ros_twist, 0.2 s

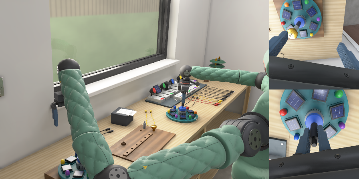R 823 -233 119, 0 0 -100, -72 69 0, 16. L 546 715 310, 0 0 -100, 0 100 0, 110. Base. Camera -465 1154 804, 76 -57 -31, -59 -81 4

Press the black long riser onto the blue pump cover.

right_twist: {linear: {x: -0.003, y: 0.000, z: -0.026}, angular: {x: 0.00, y: 0.00, z: 0.00}}
right_gripper: {position: 0.000}
left_twist: {linear: {x: 0.000, y: 0.000, z: 0.000}, angular: {x: 0.00, y: 0.00, z: 0.00}}
left_gripper: {position: 0.110}
cmd_vel: {linear: {x: 0.000, y: 0.000}, angular: {z: 0.00}}
